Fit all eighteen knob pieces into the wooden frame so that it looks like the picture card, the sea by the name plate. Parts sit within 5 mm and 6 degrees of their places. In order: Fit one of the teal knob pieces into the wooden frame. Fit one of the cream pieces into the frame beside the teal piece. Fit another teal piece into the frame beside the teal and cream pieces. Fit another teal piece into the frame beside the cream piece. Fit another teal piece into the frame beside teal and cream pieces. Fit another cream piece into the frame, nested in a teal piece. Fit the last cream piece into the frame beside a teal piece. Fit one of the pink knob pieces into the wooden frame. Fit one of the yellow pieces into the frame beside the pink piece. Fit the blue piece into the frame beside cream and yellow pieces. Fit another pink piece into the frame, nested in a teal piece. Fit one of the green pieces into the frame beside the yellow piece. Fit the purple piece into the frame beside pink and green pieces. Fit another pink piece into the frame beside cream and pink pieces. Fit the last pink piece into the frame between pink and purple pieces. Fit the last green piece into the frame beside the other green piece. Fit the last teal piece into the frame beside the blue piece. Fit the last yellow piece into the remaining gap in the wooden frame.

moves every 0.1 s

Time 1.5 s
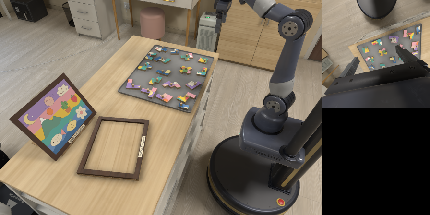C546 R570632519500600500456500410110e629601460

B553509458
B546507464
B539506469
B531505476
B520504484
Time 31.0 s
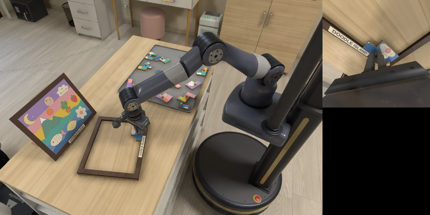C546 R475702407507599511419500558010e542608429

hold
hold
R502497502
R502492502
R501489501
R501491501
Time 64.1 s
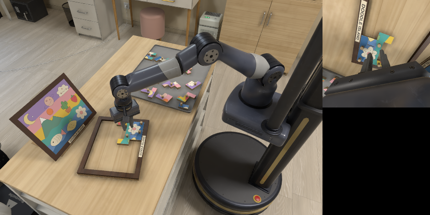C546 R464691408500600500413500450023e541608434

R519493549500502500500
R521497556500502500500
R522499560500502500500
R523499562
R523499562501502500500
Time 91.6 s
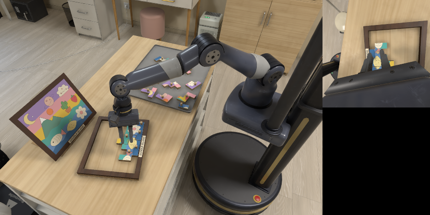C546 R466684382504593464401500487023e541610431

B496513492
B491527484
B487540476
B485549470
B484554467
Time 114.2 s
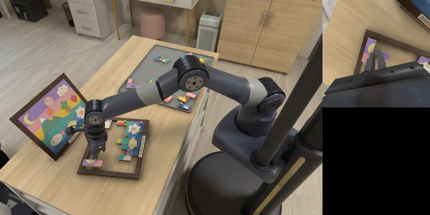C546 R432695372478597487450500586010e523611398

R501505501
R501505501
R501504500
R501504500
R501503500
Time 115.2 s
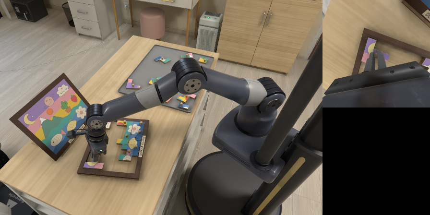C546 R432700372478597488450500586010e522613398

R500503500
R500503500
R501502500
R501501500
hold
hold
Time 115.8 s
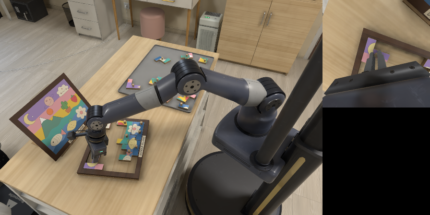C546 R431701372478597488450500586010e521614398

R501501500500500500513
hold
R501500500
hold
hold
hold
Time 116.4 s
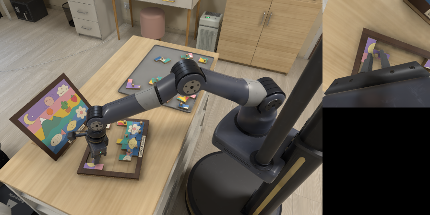C546 R431702372478597488450500586023e521615398

R501495500
R501490500
R502483501
R504477504
R510476512500499500500
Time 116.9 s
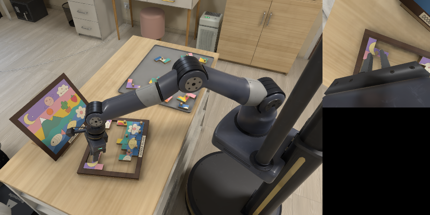C546 R432695373478597488450500586023e523611398

R518480521500498499500
R526487531501496499500
R533494539501495499500
R539498547501495498500
R541499550501494498500
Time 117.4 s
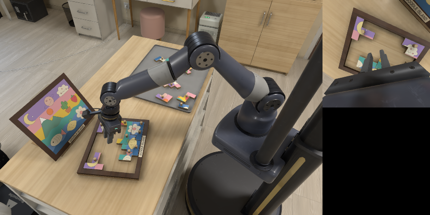C546 R446690391481597487444500583023e532594408

R540499549501494498500
R541499550502494498500
R542499551502494498500
R542499551501494498500
R541499550501494498500
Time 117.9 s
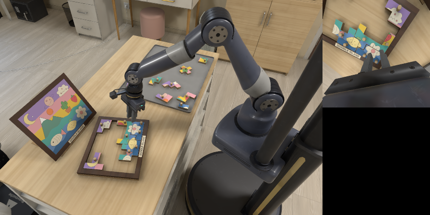C546 R468690419485598487434500575023e544582421

R541499551502494498500
R540499549502494498500
R542500550502494498500
R541500550502494498500
R541499551502494498500
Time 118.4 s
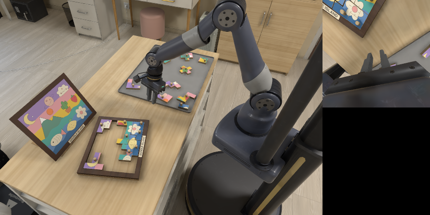C546 R489690448489599489426499567023e555576433

R541499550502494498500
R541499551502494498500
R540500550502494498500
R541500550502494498500
R541500550502494498500
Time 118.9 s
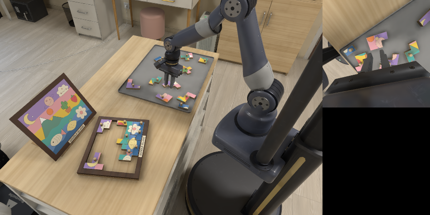C546 R511690476493599491419500558023e565574445

R540499550502494499500
R540499550503494499500
R540500550503494498500
R541500551502494498500
R541500551502494499500
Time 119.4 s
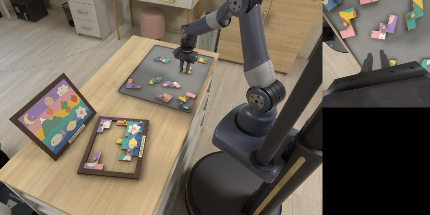C546 R532690504496600494412500548023e573576457

R540500550503494499500
R540500550503494498500
R541500551502494498500
R540502551503494499500
R538506547503494499500
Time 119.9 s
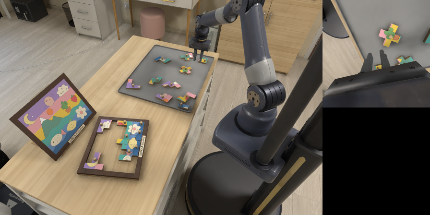C546 R554690532499600497407500538023e581582470

R535511544502495499500
R528514535502496499500
R520515525502497499500
R511511513
R505508506501499500500
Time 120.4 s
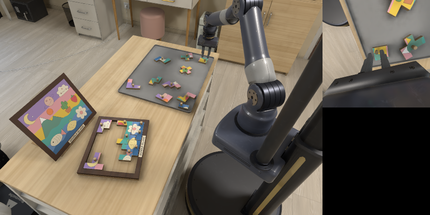C546 R567697549500600499405500531023e586591482

hold
hold
R500499499
hold
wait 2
R500499498
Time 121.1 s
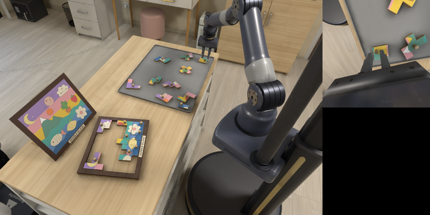C546 R567698550500600500405500531023e586592482

hold
hold
R500500499
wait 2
R500504500
R500509501
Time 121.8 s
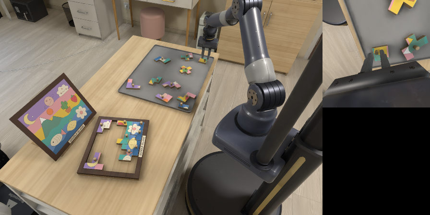C546 R567700549500600500405500531023e586592483

R500511501
R500511500
R501509499
R501504499
hold
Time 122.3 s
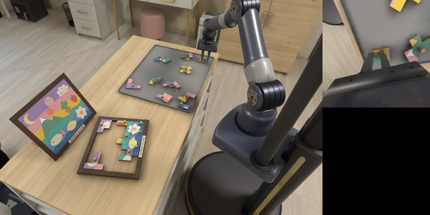C546 R567704550500600500405500531023e585595485

R500500500
R500500500500500500477
hold
hold
hold
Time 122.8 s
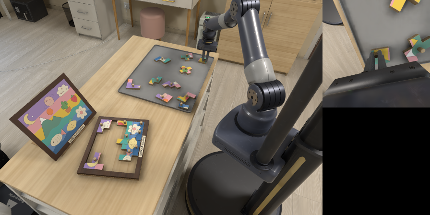C546 R567704550500600500405500531011e585595485

hold
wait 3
R500494499
R500488499
R500480498
R498474495
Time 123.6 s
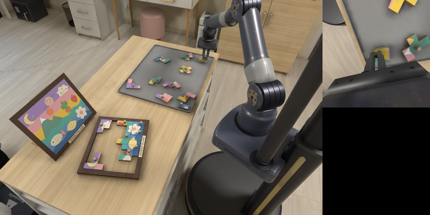C546 R567699550500600500405500531010e585592483

R493473487
R486477478500499500500
R479486467
R473494457500498500500
R469497451499497500500
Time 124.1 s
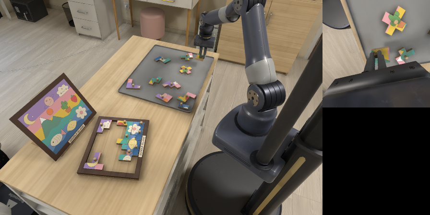C546 R558690535500600501404500529010e582582471

R466498448499497500500
R466499447500498500500
R465500446500498500500
R466499448499497501500
R466499447499497501500
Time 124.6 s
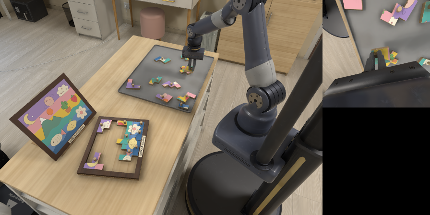C546 R539690506500600500403500524010e575574455

R467500448500498500500
R466500448500498500500
R466499448499497501500
R467499448499497501500
R466500448499498500500
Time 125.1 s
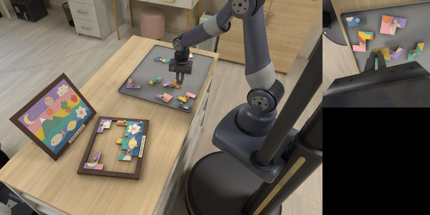C546 R521690476500600500402500519010e569571441

R465499448499498500500
R465499447500497501500
R466499449500497501500
R465500448499497500500
R465500447499498500500
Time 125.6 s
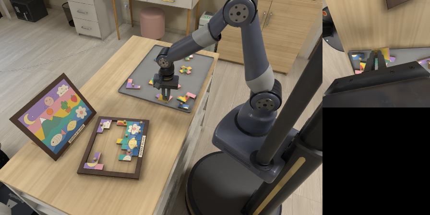C546 R503690447501600501401500514010e560572429

R465500447499498501500
R465499448499497501500
R465499448499497500500
R465500448500498500500
R465500448500498501500
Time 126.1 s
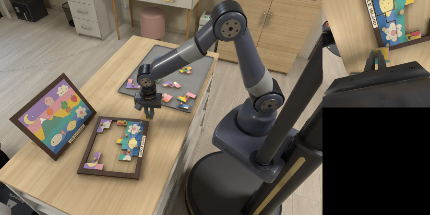C546 R484690417501600501400501510010e549578417

R466499448499497501500
R465499447499497501500
R466500448499497500500
R466500448500497500500
R466500449500498501500
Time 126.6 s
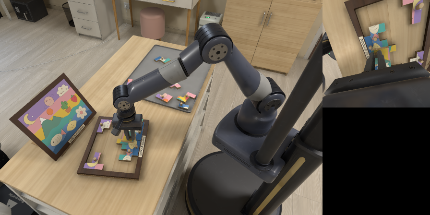C546 R466690388501600500400501504010e537589403

R467503450499498501500
R470506454499498501500
R477509464500498500500
R484509475
R491507487499499501500
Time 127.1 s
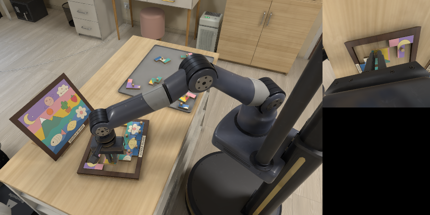C546 R452694365501600501400501501010e527607391

R496504494
hold
hold
hold
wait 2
R502499502
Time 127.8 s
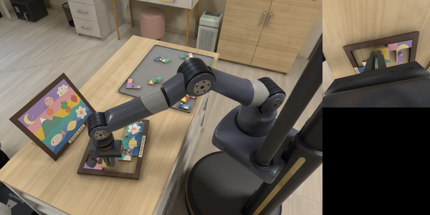C546 R451695364500600500400500500010e526608390

hold
hold
R501499500
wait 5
R501500501500499500500
R500502501501498500500
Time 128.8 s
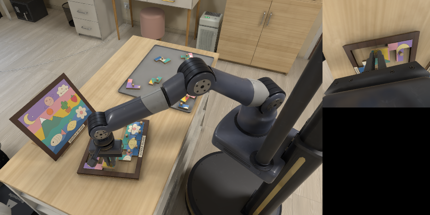C546 R451695364500600500400500499010e526608391

R500504501501498501500
R501505500
R501504500
R501505500
R501504501
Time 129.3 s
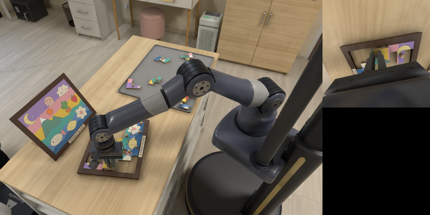C546 R451698364499600501400499498010e526609390

R501503501
R501502501
R501502500
R501503500
R501503500
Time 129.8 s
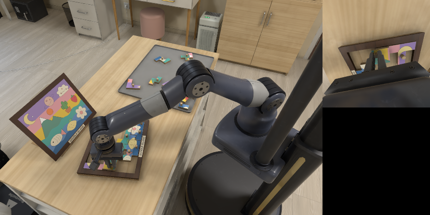C546 R451700364499600501400499498010e526610390

R501503500
R501503499
R500503499
R500503500
hold
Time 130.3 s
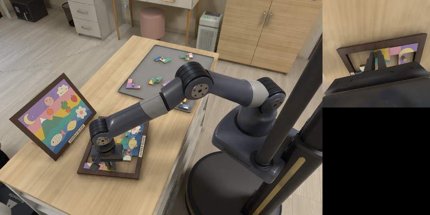C546 R450702364499600500400499498010e525611390

hold
R501500500500501500512
hold
hold
hold
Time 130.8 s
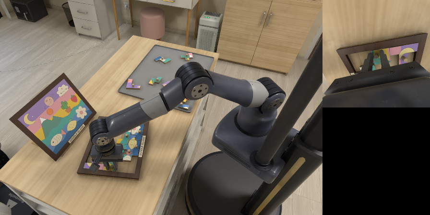C546 R450702364499600500400499499022e525612390

R501499501
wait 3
R501495500
R501490500500499500500
R502482501
R504477504500497500500
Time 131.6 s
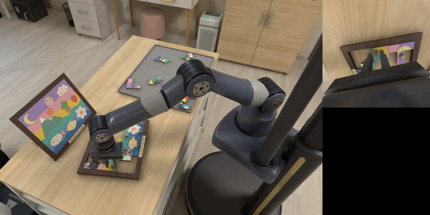C546 R451697364499600500400499497022e526610390

R510477511500491500500
R517479519500484500500
R526486529500474500500
R532494537500467500500
R537498542500462499500
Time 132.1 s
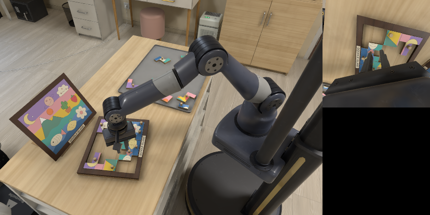C546 R463690379499600500411499454022e535594397

R540498545500460499500
R541498546500459500500
R540499545500459500500
R540499546501458499500
R540499546501459500500
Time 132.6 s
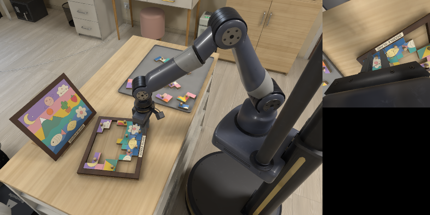C546 R484690405499600500470500405022e548579410

R540499545500459500500
R540499546500459499500
R540499546501458500500
R540500546501458500500
R540500546501458500500
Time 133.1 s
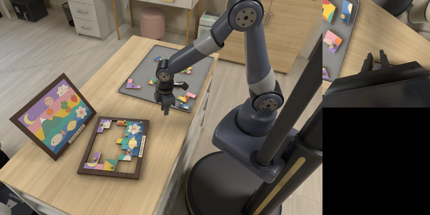C546 R505690430499600500547500412022e562570421

R539501546501459500500
R537505543501461499500
R534509540501464499500
R527512532500472500500
R520514524500479500500
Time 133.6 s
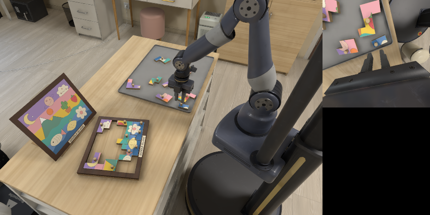C546 R523695451500600499590500457022e569568431

R512512514501487500500
R505507506501494500500
R502503502
hold
hold
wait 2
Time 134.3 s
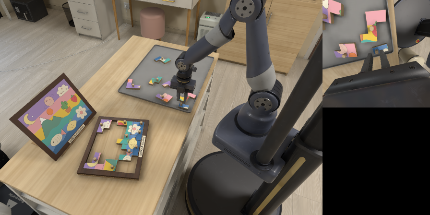C546 R524697454500600500594500465022e568569433

hold
R500500499
hold
hold
hold
R501504499500499500500
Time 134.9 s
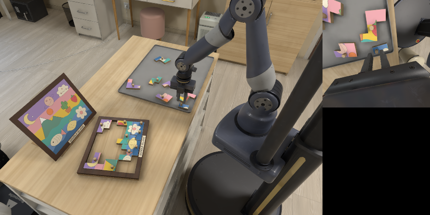C546 R524698454500600500594500465022e568569433

R501510498501499499500
R500513498
R500514499
R501509500
R501505501
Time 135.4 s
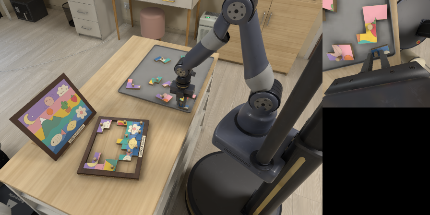C546 R524704453501600501594500465022e562572435

hold
hold
R501499500500499501477
hold
R501500500500500500500
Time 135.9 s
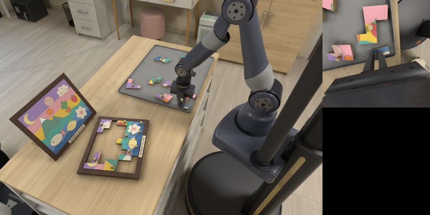C546 R524704453500600501594500466011e562572435

R500500500
hold
hold
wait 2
R501495500
R501489500
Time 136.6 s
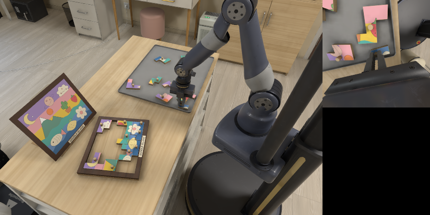C546 R524703453500600501594500466010e563572435

R500481499500501500500
R498475496500504500500
R493474488500511500500
R488478479500519500500
R481487468500529500500
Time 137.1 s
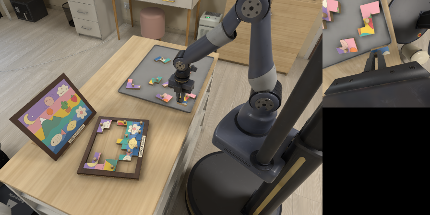C546 R521692448500600501587500451010e570567428

R474494459499538500500
R470498452499544500500
R468499450499547500500
R467500448499549501500
R467500448500549501500
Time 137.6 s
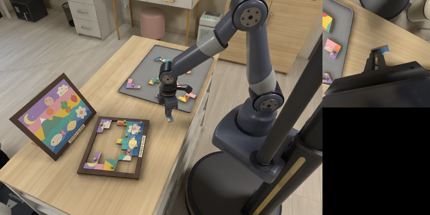C546 R505690422501600501522501402010e563570418

R468500448500548500500
R467501447499549500500
R467501448499549501500
R467500448500549501500
R468500448500549501500
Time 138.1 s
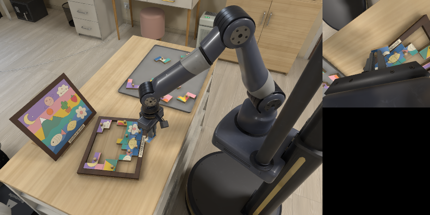C546 R488690393501600501436501423010e551577406

R468501448499549501500
R469504451499546501500
R472506455500542501500
R478508464500534500500
R484508474499525500500
